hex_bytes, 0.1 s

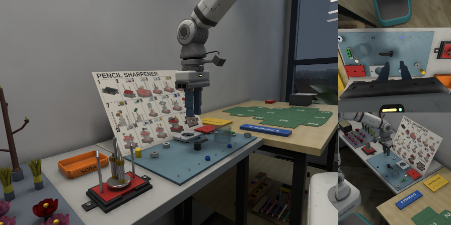R 69 113 587, -1 100 0, -66 -1 -75, 28. Camera 245, -1 19 98, 100 5 0

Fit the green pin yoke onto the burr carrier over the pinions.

81C6D28347FD809819BE0
